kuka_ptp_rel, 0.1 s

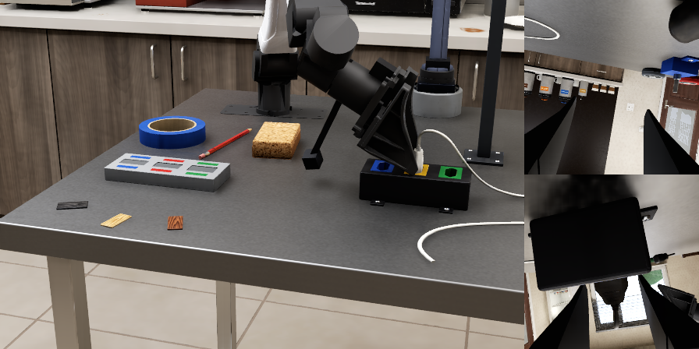R joints 20 26 103 14 38 -46, 455 -34 53, 8 87 -49, -100 9 0, 56. L joints -1 -41 154 4 86 -3, 354 297 115, 89 -5 -45, 6 100 1, 75. Camera 1448 -29 390, -92 -20 -34, -21 98 0

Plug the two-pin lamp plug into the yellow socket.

R: PTP_REL {A1 1.06, A2 0.35, A3 -3.76, A4 5.80, A5 3.19, A6 -1.35}
